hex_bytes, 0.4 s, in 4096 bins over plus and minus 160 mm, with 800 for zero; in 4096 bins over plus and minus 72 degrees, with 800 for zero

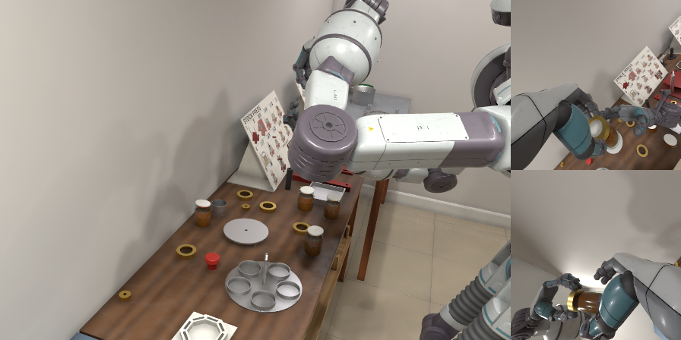R 204 444 1348, 7 -70 -71, -100 0 -10, 96, tips 22 0 153, 33 116 155, 9 116 154. L 199 356 1306, 1 100 0, 78 0 -62, 49, tips 21 -22 153, 34 -91 154, 8 -92 154. Base. Camera 862, 3 43 90, 100 -7 0

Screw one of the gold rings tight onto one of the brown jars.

7FC7F997A80280680030F8008008008008008008008008008658047F48048007EAB65800800800800800800800800800800800800
